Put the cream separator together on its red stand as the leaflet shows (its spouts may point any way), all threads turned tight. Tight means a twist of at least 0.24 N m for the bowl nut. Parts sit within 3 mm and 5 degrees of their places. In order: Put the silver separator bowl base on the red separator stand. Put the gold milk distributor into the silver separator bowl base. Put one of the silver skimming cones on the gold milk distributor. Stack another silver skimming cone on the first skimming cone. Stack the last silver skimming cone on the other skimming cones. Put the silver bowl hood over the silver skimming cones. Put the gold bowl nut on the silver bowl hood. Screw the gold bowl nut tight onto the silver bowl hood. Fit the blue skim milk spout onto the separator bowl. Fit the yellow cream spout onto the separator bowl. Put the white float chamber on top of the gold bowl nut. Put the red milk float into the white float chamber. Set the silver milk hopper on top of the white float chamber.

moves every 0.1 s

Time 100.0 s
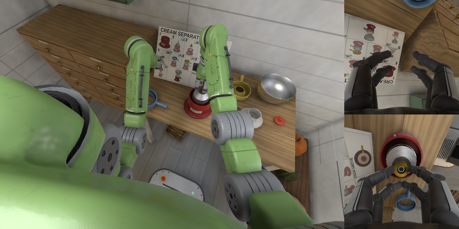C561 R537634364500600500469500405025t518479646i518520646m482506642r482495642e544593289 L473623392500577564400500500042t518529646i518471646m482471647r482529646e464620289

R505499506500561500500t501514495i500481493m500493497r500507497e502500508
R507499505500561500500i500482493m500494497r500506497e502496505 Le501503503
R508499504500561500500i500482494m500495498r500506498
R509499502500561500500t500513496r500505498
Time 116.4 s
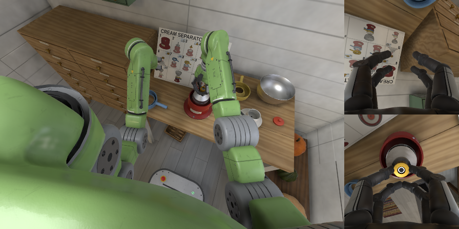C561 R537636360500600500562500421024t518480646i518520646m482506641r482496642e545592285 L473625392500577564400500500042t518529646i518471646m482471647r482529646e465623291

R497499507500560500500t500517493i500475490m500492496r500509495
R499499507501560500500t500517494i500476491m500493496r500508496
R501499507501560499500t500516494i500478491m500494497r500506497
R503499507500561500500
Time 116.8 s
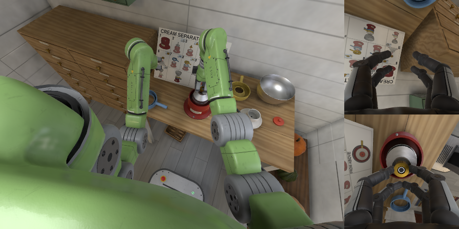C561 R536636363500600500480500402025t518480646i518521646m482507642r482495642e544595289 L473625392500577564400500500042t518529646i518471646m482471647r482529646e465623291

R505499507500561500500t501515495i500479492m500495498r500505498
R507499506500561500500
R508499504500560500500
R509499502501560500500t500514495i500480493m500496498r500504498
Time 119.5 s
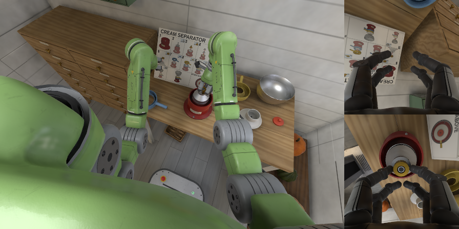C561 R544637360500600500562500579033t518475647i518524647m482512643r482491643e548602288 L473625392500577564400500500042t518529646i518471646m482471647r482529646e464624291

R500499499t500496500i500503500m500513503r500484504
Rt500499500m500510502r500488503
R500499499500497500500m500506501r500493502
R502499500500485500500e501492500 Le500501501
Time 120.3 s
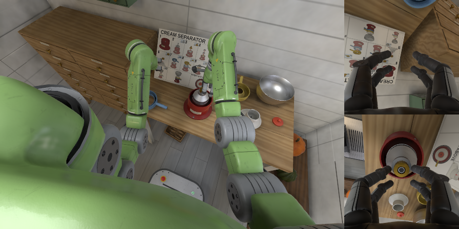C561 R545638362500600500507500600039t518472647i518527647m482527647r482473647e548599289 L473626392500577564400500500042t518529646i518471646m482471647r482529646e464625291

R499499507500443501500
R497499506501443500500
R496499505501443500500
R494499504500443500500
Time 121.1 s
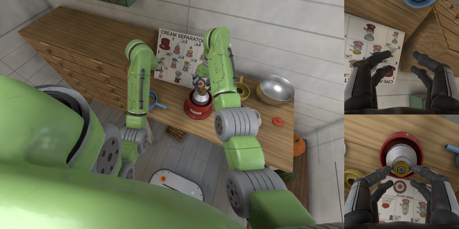C561 R541638367500600500400500499039t518472647i518527647m482527646r482473647e546590291 L473626392500577564400500500042t518529646i518471646m482471647r482529646e465625291

R492499496500442500500
R493499494500442500500
R494499493500443500500
R495499492500443500500
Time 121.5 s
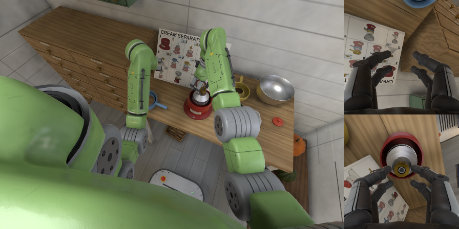C561 R537638365500600500434500425039t518472647i518527647m482527646r482473647e545587289 L473626392500577564400500500042t518529646i518471646m482471647r482529646e465625291

R496500491500443500500e499500495
R498499490500443500500e500503494 Le500502502
R500499490500443500500e501502493 Le500502502
R503499490500442500500e502503495
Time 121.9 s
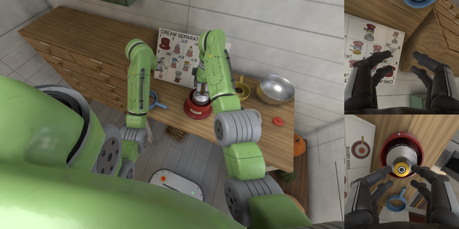C561 R536637362500600500510500401039t518472647i518527647m482527646r482473647e544587286 L473626392500577564400500500042t518529646i518471646m482471647r482529646e465625291

R504499490500442500500
R505499491500443500500e503501495
R506499492500443500500e503501496
R508500494499443500500e504500497
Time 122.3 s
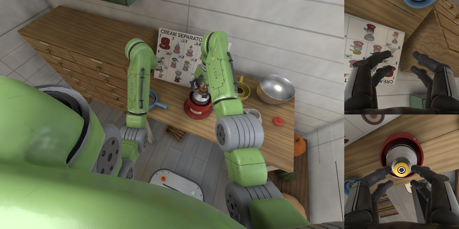C561 R538637359500600500580500441039t518472647i518527647m482527646r482473647e545587283 L473625392500577564400500500042t518529646i518471646m482471647r482529646e465625292

R509500495500443500500e504501500
R508499497500450500500e503499499
R506499498500460500500e503500501
R504499499500477500500
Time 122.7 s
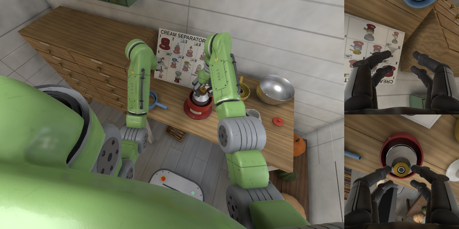C561 R541637358500600500600500508039t518472647i518527647m482527646r482473647e547588282 L473626392500577564400500500042t518529646i518471646m482471647r482529646e465625291

hold
R501498499500499500500
hold
hold
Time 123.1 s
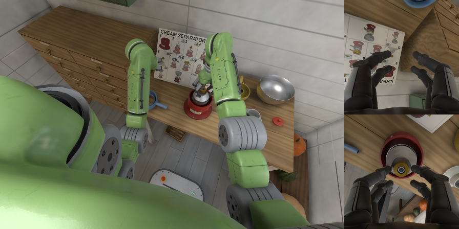C561 R541637358500600500599500515039t518472647i518527647m482527646r482473647e547587282 L473626392500577564400500500042t518529646i518471646m482471647r482529646e465625291

Rt500503500i500497500m500498500r500503500
Rt500509500i500495500m500492500r500506500
Rt500505500i500495500m500495500
Rt500505500i500495500m500495500r500506500
Rt500500499i500495500m500495500r500505500
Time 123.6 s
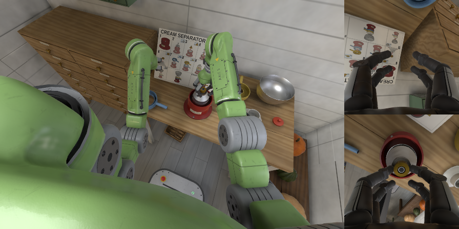C561 R541637358500600500599500515029t518478647i518523647m482522646r482478647e547587282 L473626392500577564400500500042t518529646i518471646m482471647r482529646e465625291

Rt500504499i500494499m500495499r500505499
Rt500513495i500482493m500484494r500516493
Rt500522492i500472487m500474488r500526487
R500500498500503500500t500524490i500469485m500474487r500527486
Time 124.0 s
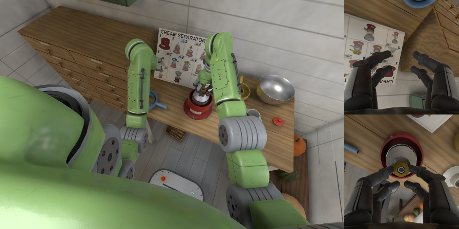C561 R541637358500600500599500515025t518479646i518520646m482508642r482493641e547587282 L473626392500577564400500500042t518529646i518471646m482471647r482529646e465625291

R498499498500516500500t500525490i500468485r500518491
R496499499501531500500t500523490m500485492r500515492
R494499500501546500500t500522491i500470486m500486493r500513494 Le500498499
R493499501500556500500t500521492i500472488m500488495r500512495
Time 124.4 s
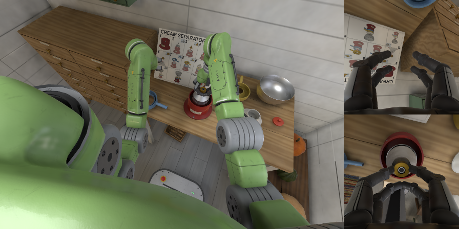C561 R540637358500600500597500475024t518480646i518520646m482506641r482495641e546590282 L473626392500577564400500500042t518529646i518471646m482471647r482529646e465625291

R493499503500560500500t500520492i500473488m500489495r500511495
R494499505500560500500t500519492i500474489m500490495r500510495
R495499506500560500500t500518493i500476490m500491496r500508496
R497499507500561500500t501517494i500477491m500493497r500507497
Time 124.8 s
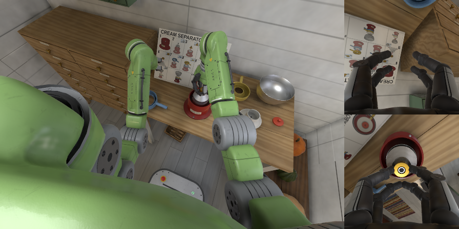C561 R537637361500600500544500410025t518480646i518521646m482506642r482495641e545594286 L473626392500577564400500500042t518529646i518471646m482471647r482529646e465625291

R499499507500561500500t501516494i500478491r500506497
R501499507501561500500t501515495i500479492m500494498r500505498
R503499507501561500500t500515495i500480493m500495498
R505499507500561500500t500514495r500504498
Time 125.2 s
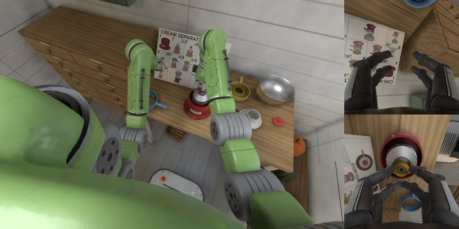C561 R537637364500600500459500409025t519480647i518521646m482507642r482495642e544596290 L473626392500577564400500500042t518529646i518471646m482471647r482529646e465625291

R507499505500560500500i500481493m500496498r500503498
R508499504500560500500t500513496i500482494m500497499r500502499
R509499502500561500500t500512496i500483494m500498499r500501499
R509499500500560500500i500484494m500499499r500501500
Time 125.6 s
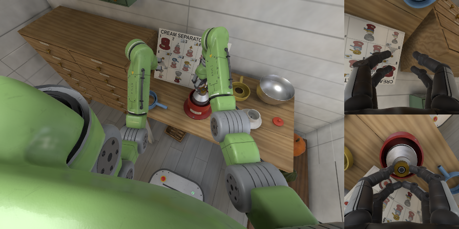C561 R540637367500600500404500473025t518480647i518521647m482507642r482494642e545598293 L473626392500577564400500500042t518529646i518471646m482471647r482529646e465625291

R509500498500560500500t500511496
R509499496500561500500i500485495r500501500
R509499494500561500500m500499500
R508500493500560500500i500484494r500502499
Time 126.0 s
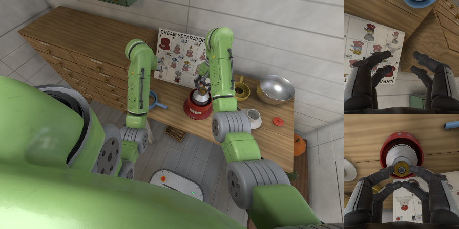C561 R543638366500600500418500557025t518480647i518521647m482507642r482493642e547601293 L473626392500577564400500500042t518529646i518471646m482471647r482529646e464625291

R506500492500560500500
R505499490500561500500
R503499489500561500500
R501499489500560500500t500513495i500483494m500497498r500503499
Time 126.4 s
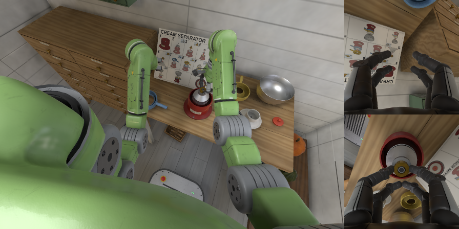C561 R545638363500600500491500600025t518479647i518521646m482508643r482493642e548603291 L473626392500577564400500500042t518529646i518471646m482471647r482529646e464625291

R499499490500560500500i500482494m500496498
R497499491500557500500
R498499494500537500500t500514495i500481493m500496498r500504498
Rr500505498
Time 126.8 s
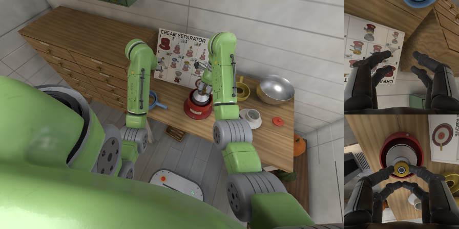C561 R544638360500600500560500580025t518480647i518521646m482507642r482494642e548603288 L473626392500577564400500500042t518529646i518471646m482471647r482529646e465625291

hold
R501499498500500500500
Rr500504498
hold
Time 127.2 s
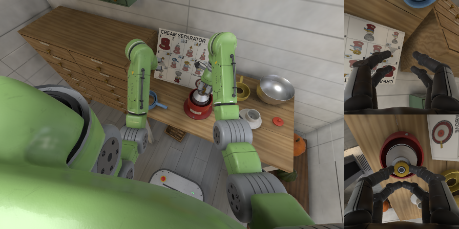C561 R544638360500600500562500579026t518479647i518521647m482507642r482494642e548603288 L473626392500577564400500500042t518529646i518471646m482471647r482529646e465625291

Rt500511497i500486496m500497499r500503499
Rt500504499i500495499m500499500r500501500
Rt500499500i500501500m500501500r500499500
Rt500499500i500501500m500501500r500499500
Rt500498500i500502500m500502500r500498500
Rt500498500i500502500m500503500r500497500
Rt500494499i500505499m500509501r500491501
Rt500494500i500505500m500514503r500485503
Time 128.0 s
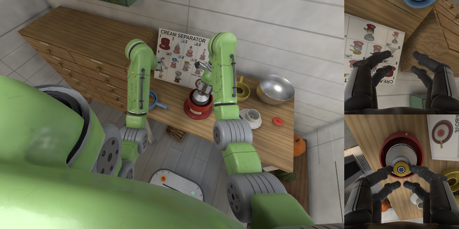C561 R544638360500600500562500579035t518474647i518525647m482513643r482488643e548603288 L473626392500577564400500500042t518529646i518471646m482471647r482529646e464625291

Rt500497500i500503500m500514503r500485503
Rm500511503r500488503
R500499499500498500500r500493502
R502499501500485500500m500504501r500496501e501493501 Le500501501
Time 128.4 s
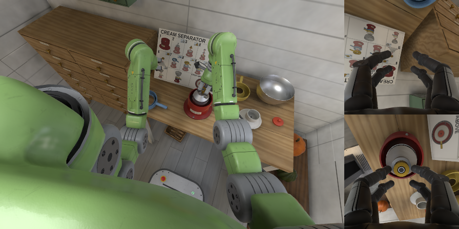C561 R544638360500600500559500581039t518472647i518527647m482526646r482475646e548603288 L473626392500577564400500500042t518529646i518471646m482471647r482529646e465625291

R503499503500470500500
R503499505500456500500
R502499506501447500500r500499500
R501499507501444500500
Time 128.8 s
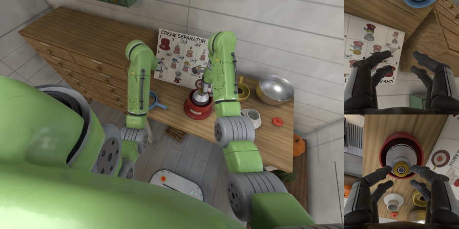C561 R545638363500600500497500600039t518472647i518527647m482527646r482473646e548600289 L473627392500577564400500500042t518529646i518471646m482471647r482529646e464625291

R499499507500443500500
R497498506500443500500
R496498506500442500500
R494499504501443500500
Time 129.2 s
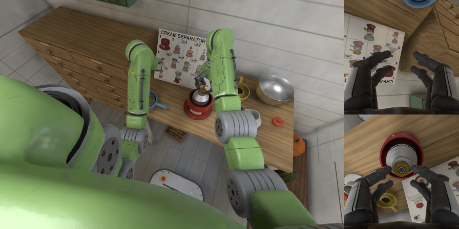C561 R544638366500600500424501565039t518472647i518527647m482527646r482473646e547595291 L473627392500577564400500500042t518529646i518471646m482471647r482529646e465625291

R493499503501443500500
R492500501500443500500
R492499500500443500500
R492499498500443500500
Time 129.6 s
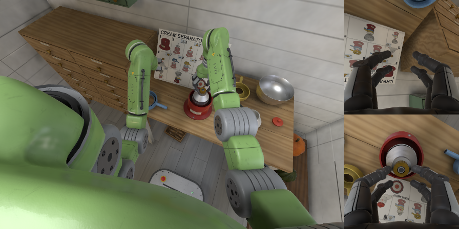C561 R540638367500600500401500489039t518472647i518527647m482527646r482473646e546591291 L473627392500577564400500500042t518529646i518471646m482471647r482529646e465625291

R492499496500443500500
R493499494500442500500
R494499493500443500500
R495499492500443500500
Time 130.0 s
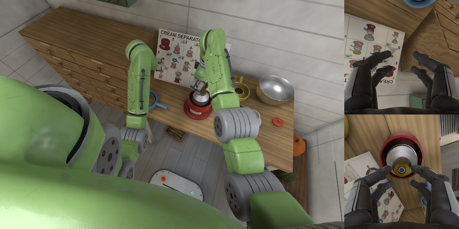C561 R537638365500600500441500419039t518472647i518527647m482527646r482473646e545588289 L473627392500577564400500500042t518529646i518471646m482471647r482529646e465625291

R496500490500443500500
R499499490500442500500e500499494
R500499490500442500500e501504495
R502499490500443500500
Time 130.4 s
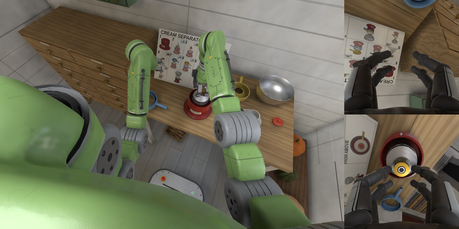C561 R536638362500600501521500402039t518472647i518527647m482527646r482473646e544587286 L473627392500577564400500500042t518529646i518471646m482471647r482529646e465625291

R504500490500443500500e502502495
R505499491500443500500e503501496
R506499492500444500500e503501497
R506499494500451500500e503498497 Le500500500
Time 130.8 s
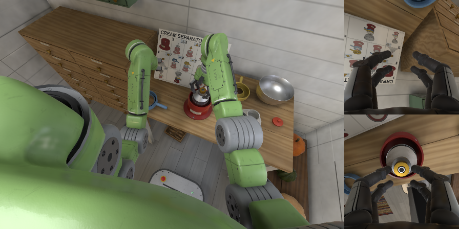C561 R538638359500600500585500447039t518472647i518527647m482527646r482473646e545588283 L473627392500577564400500500042t518529646i518471646m482471647r482529646e465625291

R506500496500460500500e503502500
R504499498500477500500
hold
R501499498500499500500
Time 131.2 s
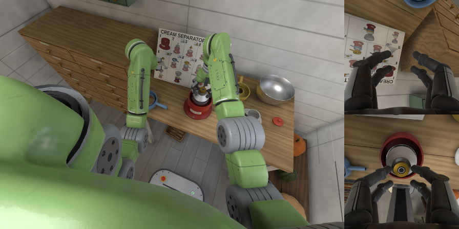C561 R539638358500600500596500473039t518472647i518527647m482527646r482473646e546588282 L473626392500577564400500500042t518529646i518471646m482471647r482529646e465625292

hold
hold
R500499499500500500500t500504500i500497500m500497500r500502500
Rt500509500i500491500m500492500r500508500
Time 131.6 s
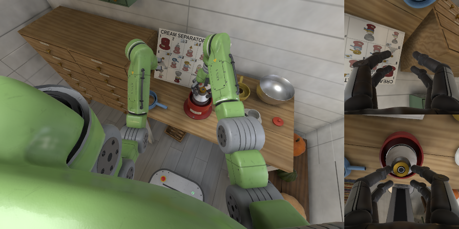C561 R539638358500600500596500473036t518474647i518526647m482526646r482473646e546588282 L473626392500577564400500500042t518529646i518471646m482471647r482529646e465625292

Rt500513500i500488500m500488500r500512500
Rt500511500i500488500m500488500r500512500
Rt500507497i500490496m500493497r500507497
Rt500520490i500471485m500478488r500522488
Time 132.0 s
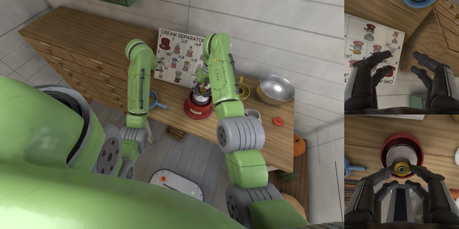C561 R539638358500600500596500473027t518479648i518522648m482514645r482486645e546588282 L473626392500577564400500500042t518529646i518471646m482471647r482529646e465625292

R501500498500503500500t500531482i500456472m500465477r500535477
R498499499500516500500t500534480i500453469m500466477r500533477
R496499500500529500500t500537479i500450467m500471480r500529480
R496499500500530500500t500535480r500529481
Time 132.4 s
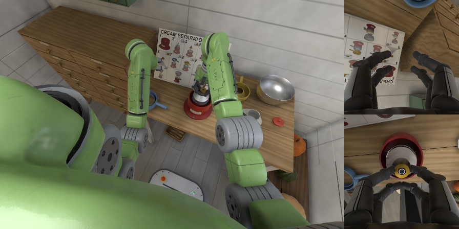C561 R539638359501600500586499449024t518482646i518522647m482504640r482495640e545589282 L473626392500577564400500500042t518529646i518471646m482471647r482529646e465625291

R497499499500526501500
R497499498500522501500t500534481i500450466
R496499498500521501500
R495499497501521501500
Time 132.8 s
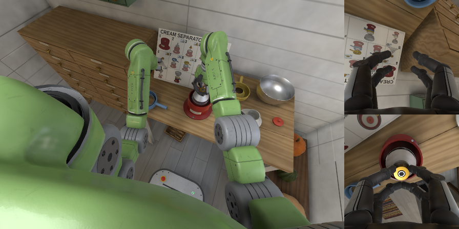C561 R538638360502600500566499425021t519484645i518520647m482505640r482495640e544590284 L473626391500577564400500500042t518529646i518471646m482471647r482529646e464625291

R493499497501524502500
R491499499500537502500i500453468m500471480
R487498501500551502500
R488498504501559501500t497519489i500466477m500473483r500528482
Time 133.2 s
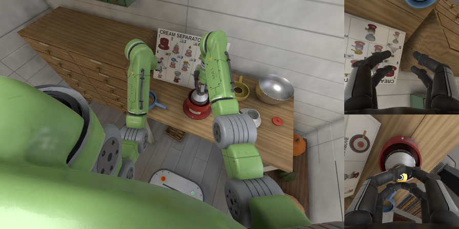C561 R538638362501600500513500401000t521503637i518508642m482503640r482496640e543592287 L473626392500577564400500500042t518529646i518471646m482471647r482529646e463625292

R490499508501561501500t497510495i500470481m500476486r500525485
R492499510500561501500t497506498i500473485m500479489r500521488
R495499511500561501500t497502499i500476487m500483491r500517491
R498500511501561500500t497501501i500479490m500485494r500514494
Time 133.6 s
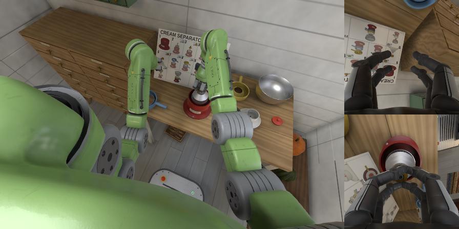C561 R538638365500600499431499427000t521504638i518509644m482505642r482495641e544596292 L473625393500577564400500500042t518529646i518471646m482471647r482529646e464625294

R500500512501558500500t497496503i500485494m500490497r500509497
R501501511500545500500t497494504i500491497m500495499r500505499
R502501510501531500500t497492505i500494499m500498500r500501501
R503502510501523499500t497491505i500497499m500499500r500498501
